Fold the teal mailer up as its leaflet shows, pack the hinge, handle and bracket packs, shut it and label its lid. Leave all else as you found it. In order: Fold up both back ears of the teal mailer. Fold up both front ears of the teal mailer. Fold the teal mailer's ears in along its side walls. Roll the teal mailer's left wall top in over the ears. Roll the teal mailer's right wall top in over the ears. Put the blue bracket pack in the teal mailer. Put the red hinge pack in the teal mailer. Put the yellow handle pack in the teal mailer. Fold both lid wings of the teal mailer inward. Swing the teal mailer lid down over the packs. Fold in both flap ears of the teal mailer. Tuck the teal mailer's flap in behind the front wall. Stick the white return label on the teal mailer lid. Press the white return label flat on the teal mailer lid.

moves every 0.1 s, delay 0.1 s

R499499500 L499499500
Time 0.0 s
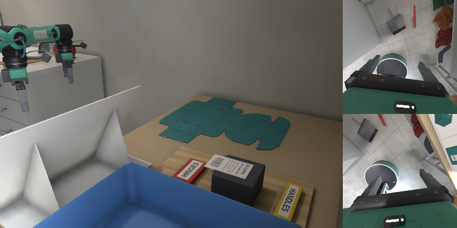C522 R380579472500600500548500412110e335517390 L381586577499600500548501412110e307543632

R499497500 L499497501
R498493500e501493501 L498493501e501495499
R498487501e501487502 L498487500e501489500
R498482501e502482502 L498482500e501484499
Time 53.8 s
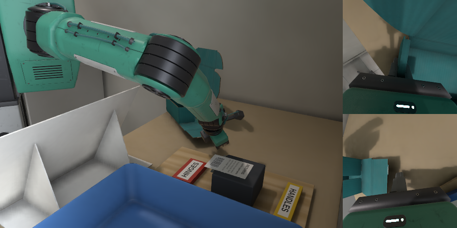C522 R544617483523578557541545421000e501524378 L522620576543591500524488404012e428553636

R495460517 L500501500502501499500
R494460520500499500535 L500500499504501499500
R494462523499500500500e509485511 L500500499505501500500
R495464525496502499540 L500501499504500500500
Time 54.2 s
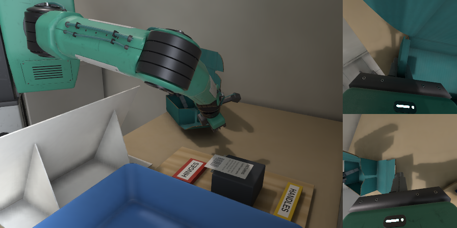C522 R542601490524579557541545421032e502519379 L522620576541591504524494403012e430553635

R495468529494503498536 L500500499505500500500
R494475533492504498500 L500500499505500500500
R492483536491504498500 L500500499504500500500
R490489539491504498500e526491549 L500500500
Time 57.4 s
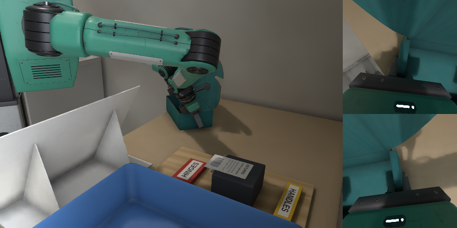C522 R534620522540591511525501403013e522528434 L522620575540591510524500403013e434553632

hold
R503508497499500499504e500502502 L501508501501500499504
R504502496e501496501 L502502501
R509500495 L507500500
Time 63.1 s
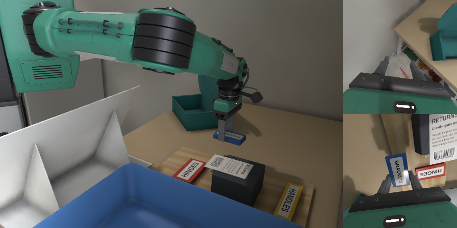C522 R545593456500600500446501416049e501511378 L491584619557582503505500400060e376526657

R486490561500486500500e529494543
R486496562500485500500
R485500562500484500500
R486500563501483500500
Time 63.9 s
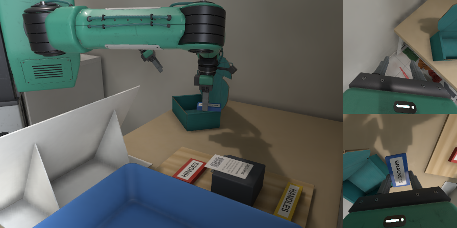C522 R534592508500600499489499401049e520510420 L491584619557582503505500400060e376526657

R486502562501484500500e508507559 Le502501500
R486502562501483500500e505509561
R486502561501482500500e500508561 Le502498500
R485506559500483499500e497510561
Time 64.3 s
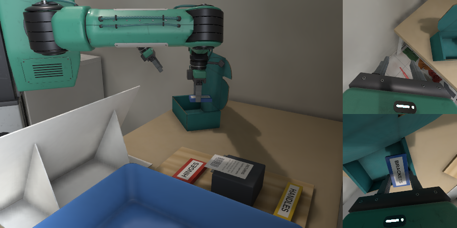C522 R527594538500600500517500401049e523513445 L491584619557582503505500400060e376525657

R486508559500488499500e492512561
R486508556501494500500e489511557
R490507534501498500500e492510535
hold
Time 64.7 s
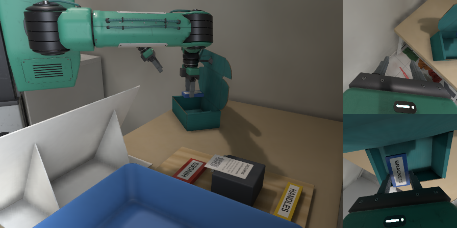C522 R523597557500600499526500403049e519517467 L491584620557582503505500400060e376526657

hold
R501497497
hold
hold
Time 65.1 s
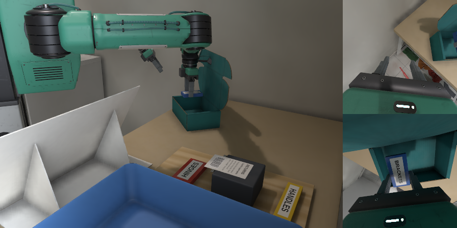C522 R523597556500600500525500403049e519517466 L491584619557582503504500400060e376527657

R501517498
R502534496
R501540496
R500536498e496521507
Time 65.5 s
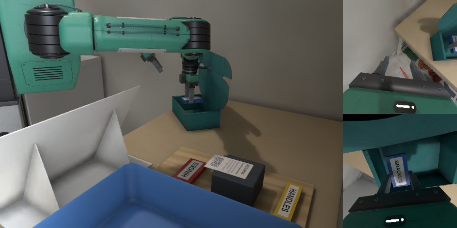C522 R524608556500600500525500403049e519524467 L491584619557582503505500400060e376527657

R499529499e496516507
R499522499
R500516498
R500512498
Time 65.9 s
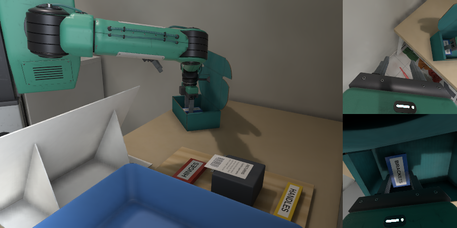C522 R524619556500600500525500403049e517530469 L491584619557582503505500400060e376526657

R499507499
hold
hold
hold
R499500499500499500513
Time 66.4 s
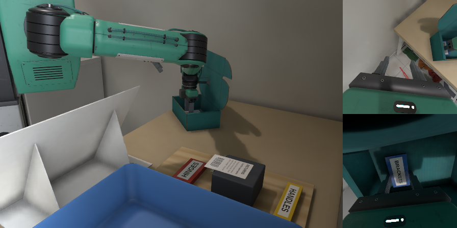C522 R524621556500600500525500403049e517531469 L491584619557582503505500400060e376526657

hold
hold
hold
R500484499
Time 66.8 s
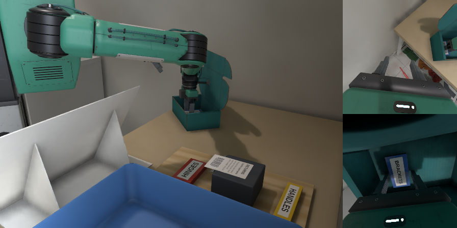C522 R523621556500600500526500403062e517532469 L491584619557582503505500400060e376526657

R500459499e504478496
R500442493e507466489
R499441483500499500500e509464479
R498454467500496500523e509472466 Le502504500
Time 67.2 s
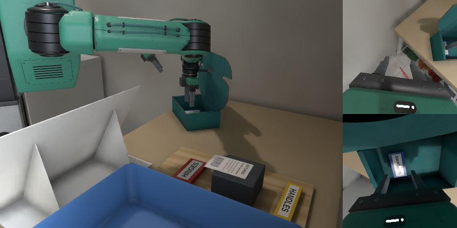C522 R524602553500600500526500404062e520519463 L491584619557582503505500400060e376527657

R499470451500490500500e509480452 Le502500500
R499483440500487500500e507487443
R498495435500487501500e503493441
R498498436500487501500e500494441 Le502503500
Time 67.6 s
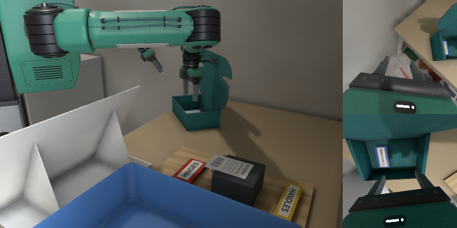C522 R523593530501600501541500409085e523512440 L491584619557582503504500400060e376527657

R498500436499487501500e496496442
R498498435499488500500
R498500434499488500500
R499498435500488500500
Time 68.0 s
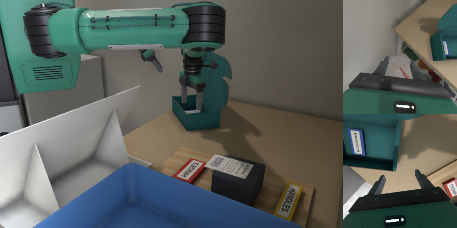C522 R522593504500600500557500418085e519511414 L491584619557582503504500400060e376527657

R498498435500488500500e479496441
R497499435499488500500
R496498436499488501500
R495498436499488501500
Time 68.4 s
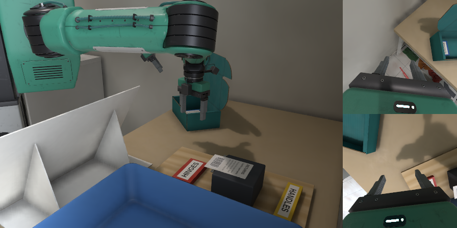C522 R521592477500600500571500430085e508510388 L491584619557582503504500400060e376526657

R495497435500488500500
R494497436500487500500
R493499437499486500500
R492507439499489500500
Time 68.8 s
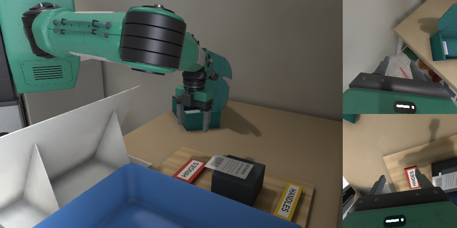C522 R519591450500600501583500444085e489512365 L491584619557582503504500400060e376526657

R493520442
R495522457
R497512479
hold
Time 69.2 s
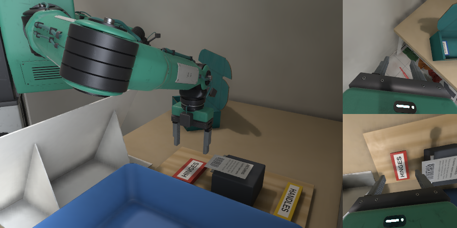C522 R517599432500600501585500448085e474516354 L491584619557582503505500400060e376526657

R499499501499499500500
hold
R499498500500500500500
R499509499500500500491
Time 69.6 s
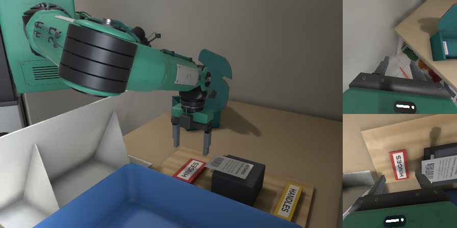C522 R517599433500600500586500449084e474516355 L491584619557582503504500400060e376526657

R499527499
R499539499
R500537499e514503509 Le502501500
R499529499e512502508
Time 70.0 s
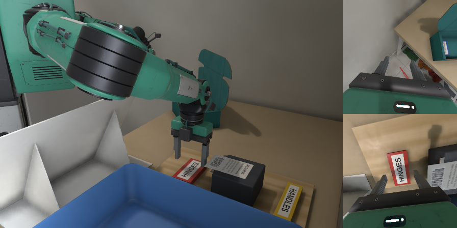C522 R517612432499600500586500449076e479518357 L491584619557582503505500400060e376526657

R499521500e510503507
R498514500500499499480e507502505
Re504501503
R500501499500500500500
